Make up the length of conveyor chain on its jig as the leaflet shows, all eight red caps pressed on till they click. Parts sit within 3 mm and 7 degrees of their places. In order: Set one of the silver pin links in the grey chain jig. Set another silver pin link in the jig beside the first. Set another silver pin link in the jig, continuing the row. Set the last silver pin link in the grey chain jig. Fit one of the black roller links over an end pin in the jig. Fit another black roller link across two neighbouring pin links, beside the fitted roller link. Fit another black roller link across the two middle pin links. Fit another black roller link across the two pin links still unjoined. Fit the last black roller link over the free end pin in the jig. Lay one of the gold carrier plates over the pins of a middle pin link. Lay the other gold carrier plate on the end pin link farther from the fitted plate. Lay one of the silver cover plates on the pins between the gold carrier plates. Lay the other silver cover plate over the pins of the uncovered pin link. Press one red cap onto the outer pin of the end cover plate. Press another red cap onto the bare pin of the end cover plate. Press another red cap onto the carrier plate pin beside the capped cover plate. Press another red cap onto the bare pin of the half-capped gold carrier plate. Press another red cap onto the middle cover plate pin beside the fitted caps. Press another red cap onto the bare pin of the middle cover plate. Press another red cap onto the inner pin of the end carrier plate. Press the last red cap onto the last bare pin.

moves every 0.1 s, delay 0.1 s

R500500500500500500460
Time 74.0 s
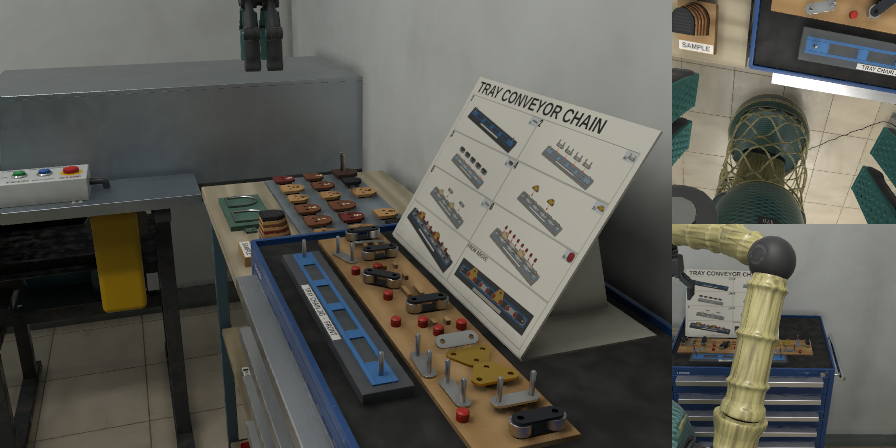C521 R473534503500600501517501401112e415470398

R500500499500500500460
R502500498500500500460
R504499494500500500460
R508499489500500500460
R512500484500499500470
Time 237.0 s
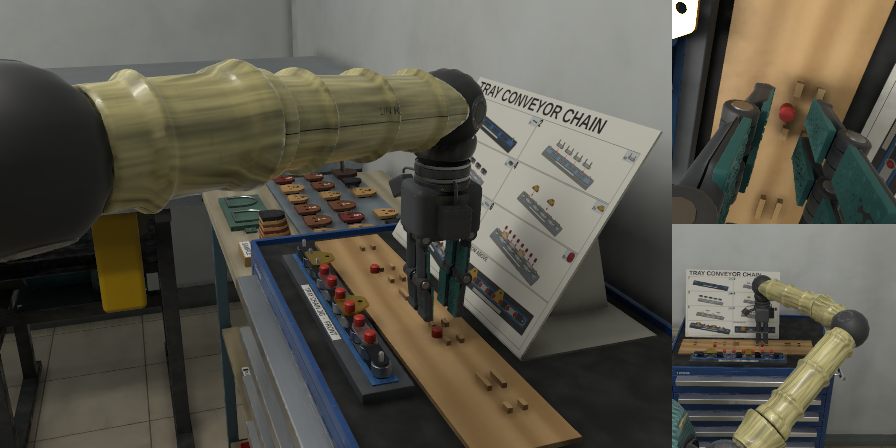C521 R531597438500600500596500528026e453528348

hold
R499500501
R499501501500500500497
R500504500
R500509500
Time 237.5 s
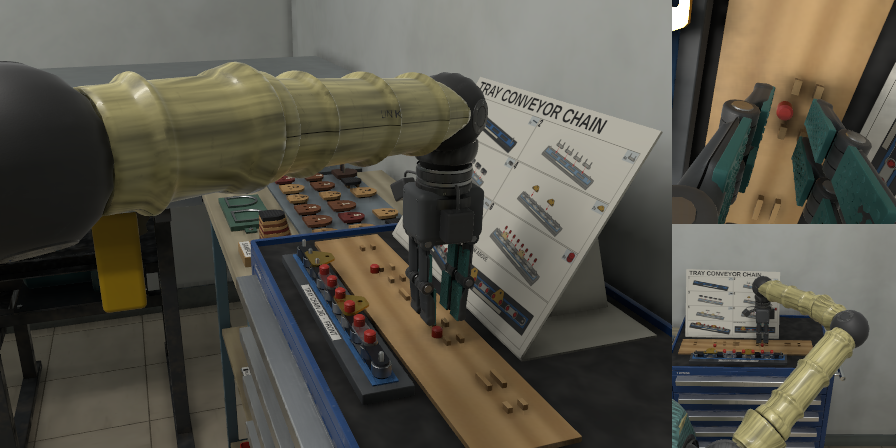C521 R531597438500600500596500528025e453528348

R499512501
R499513501e502508498
R499510501
R500507500
hold
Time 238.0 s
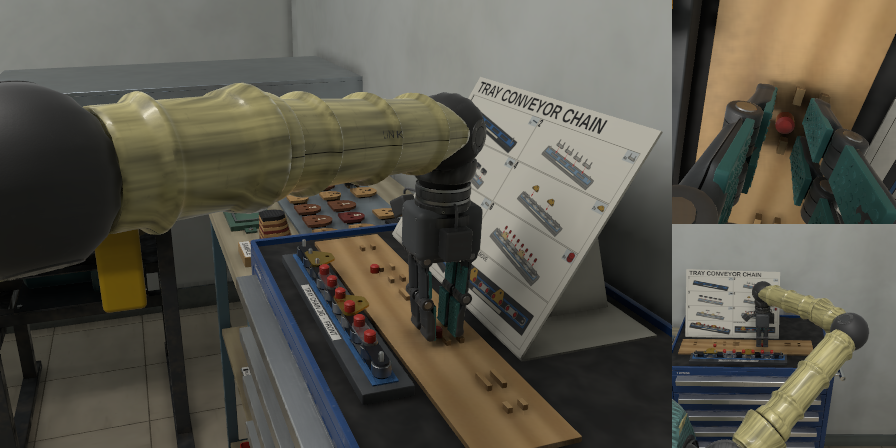C521 R531603438500600500596500528023e454531347

hold
R500502500500500500477
hold
hold
hold
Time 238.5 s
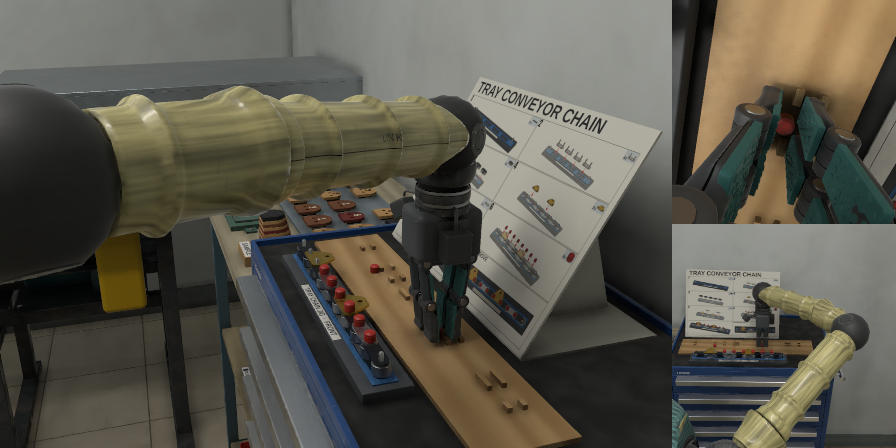C521 R531604438501600501596499528008e454531347

hold
hold
R499495501
R497488503
R491477509
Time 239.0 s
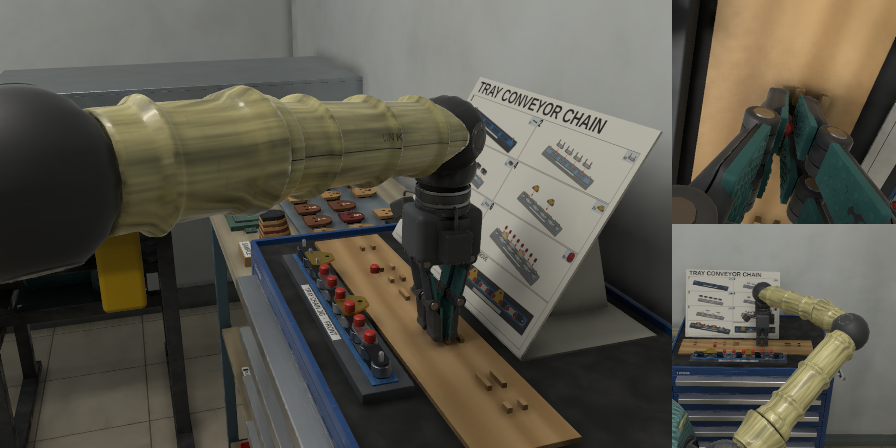C521 R531603438500600500596499528007e454531347

R484470516e496486505
R476471525e497486507
R468476533e497484510
R461487540e499484515
R457494544e501486517
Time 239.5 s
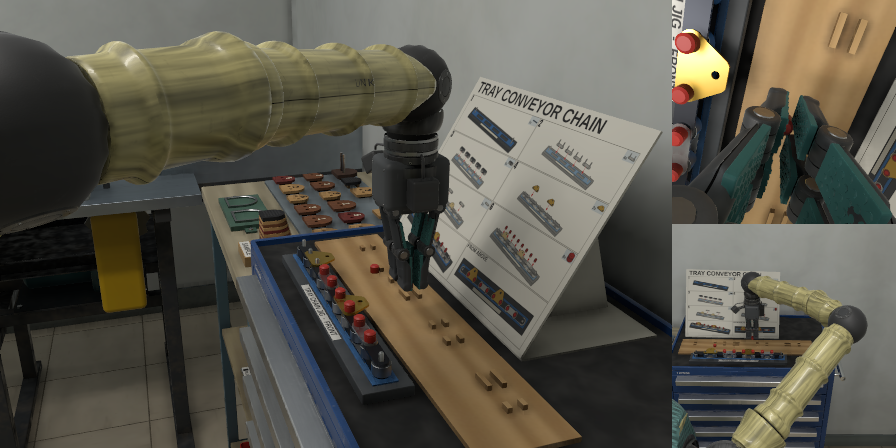C521 R520590449501600500596499528007e452523351

R457499544e502487520
R459501541e502488520
R465503535e503491519
R472504528e504495516
R482507519
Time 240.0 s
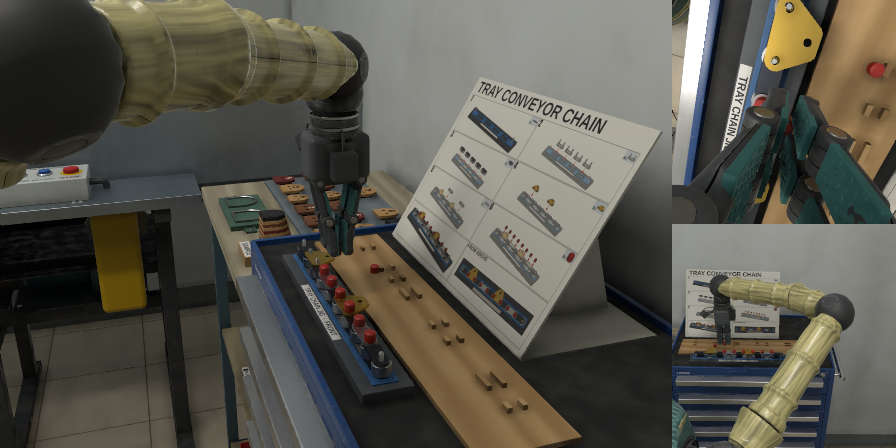C521 R498589471501600500596499528007e452516361

R489509511
hold
R499501502
hold
R500500500
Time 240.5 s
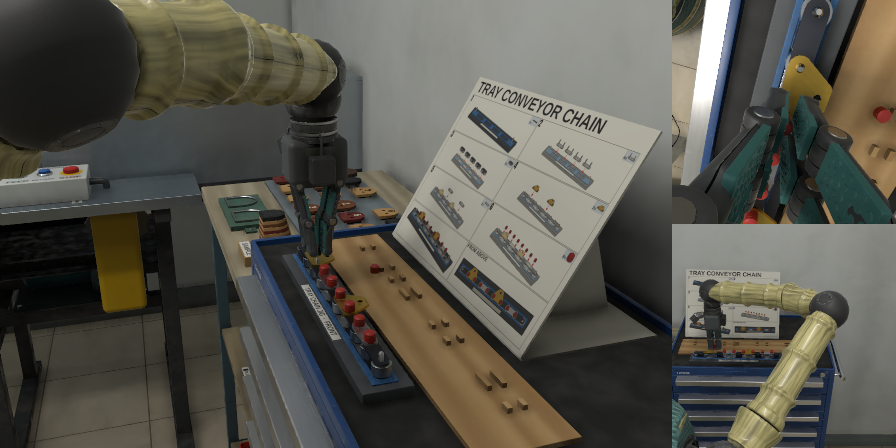C521 R493592476500600501596499528007e453516364

hold
R500502500
R500504501
R500505501
R500505500
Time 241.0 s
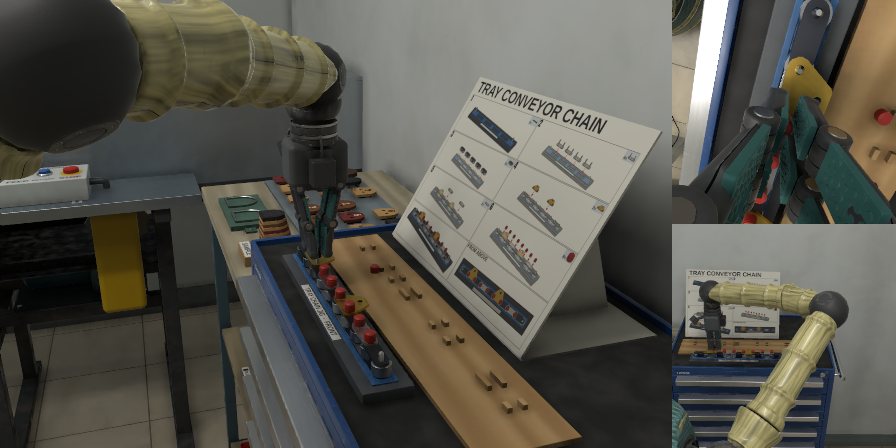C521 R493593477500600501596499528007e454516365

R499504500
R500504500
R500505500
R500505501
R500507501
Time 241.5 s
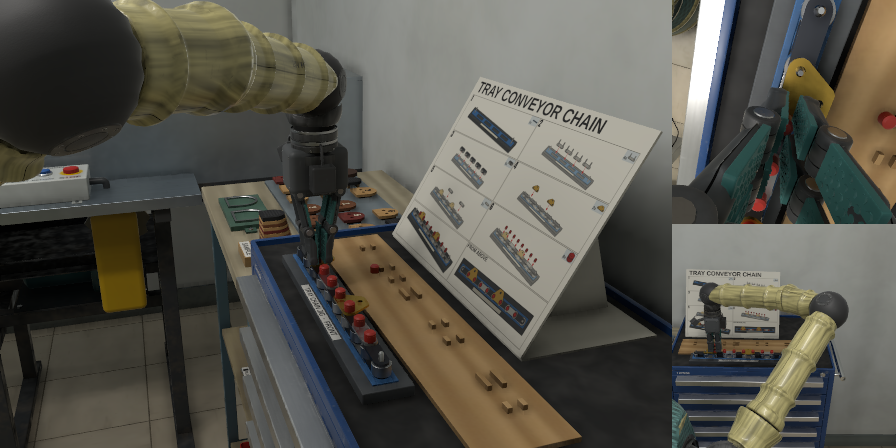C521 R493595476501600501596499528007e454516365

R500509500
R500510500
R500512500
R500514500
R501501501500500500500
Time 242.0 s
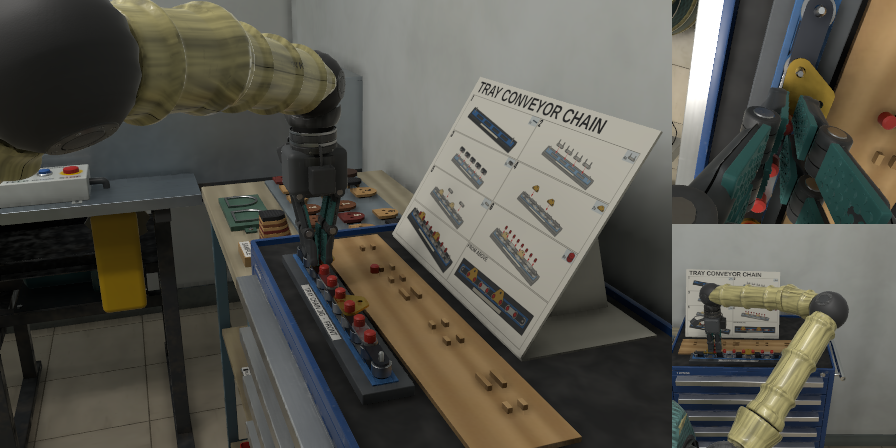C521 R493595476501600501596499528007e454516365

hold
R500501500
R500501500500500500500
hold
hold
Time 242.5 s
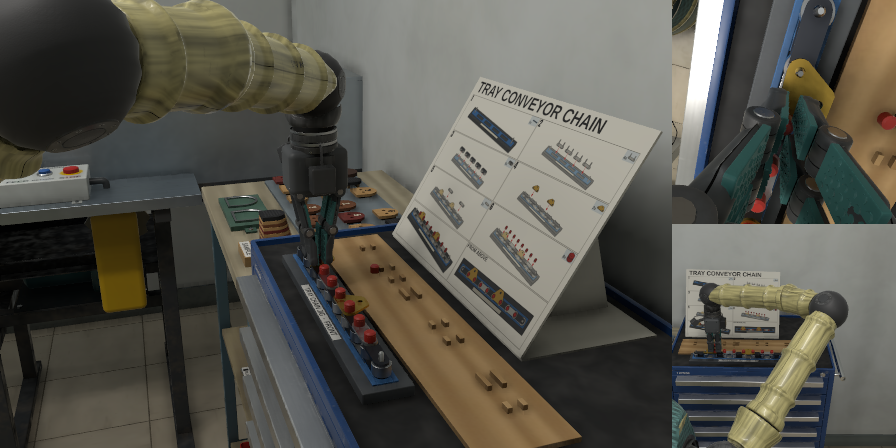C521 R493595477501600501596499528007e454516365

R500501500500500500519
R499501500
hold
hold
hold
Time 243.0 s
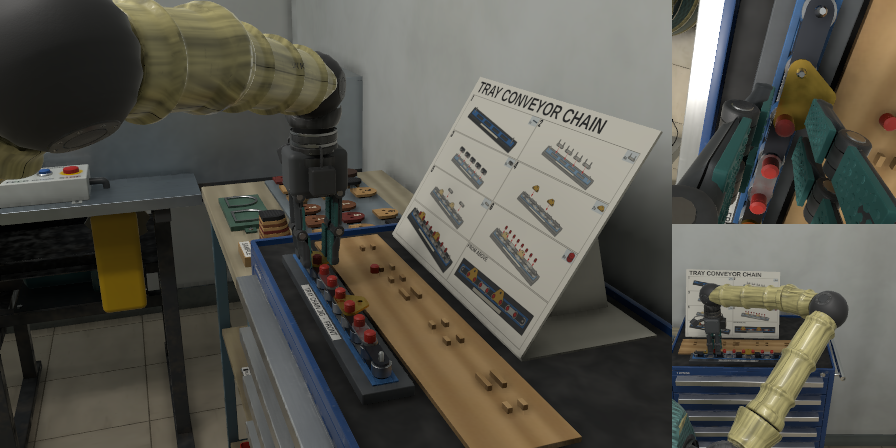C521 R493595476501600501596499528026e454516365

hold
R500495501
R501489501
R503487502
R506490504
R515495507e506503510
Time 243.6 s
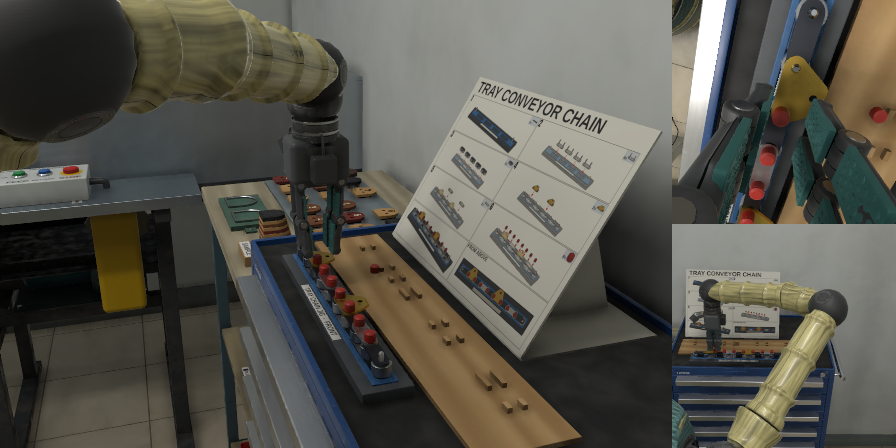C521 R494591477501600501596499529026e453514365

R522499511e510507515
R528501514e511507520
R530501515e511507522
R528506514
R524512512
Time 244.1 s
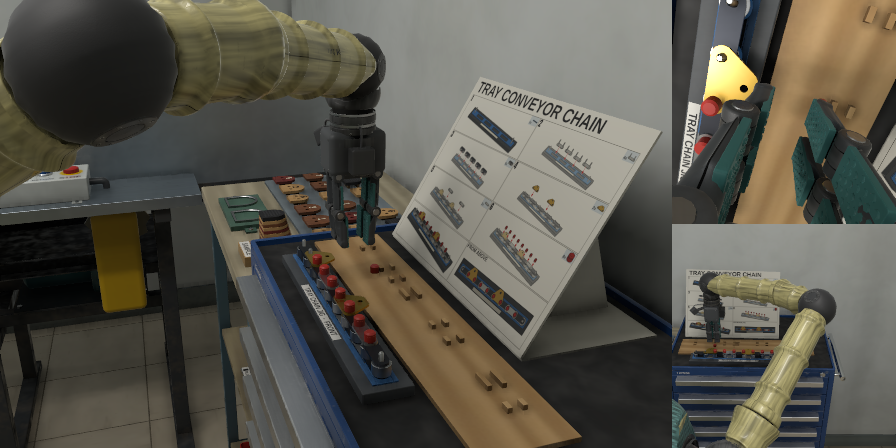C521 R507591483500600501596500528026e457517374

R517515509
R510513505
R504507502
hold
hold
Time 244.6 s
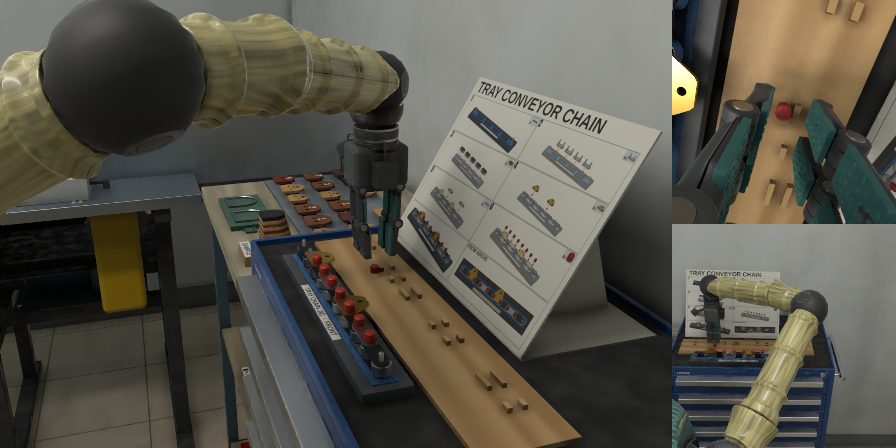C521 R514597487500600501596499528026e461521381

R500505500500500500497
R500510499
R500513499e504509498
R500513500
R500511500
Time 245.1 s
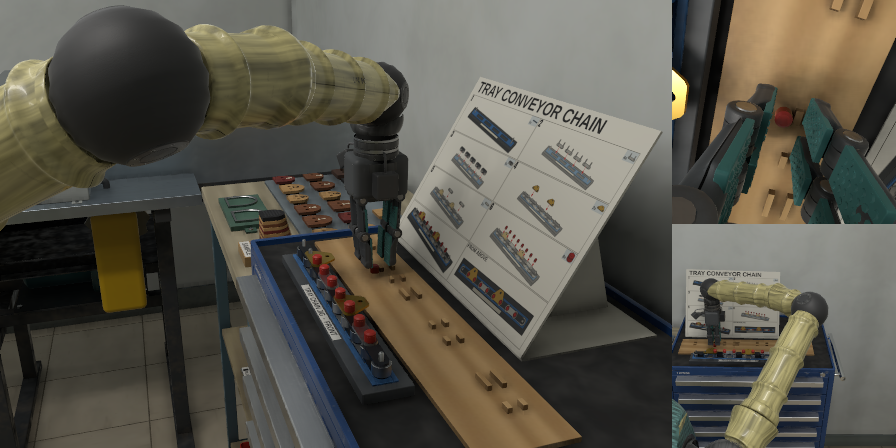C521 R514601486500600501596499529023e462523380

R499506501
R499502501
hold
R500502500500500500477
hold
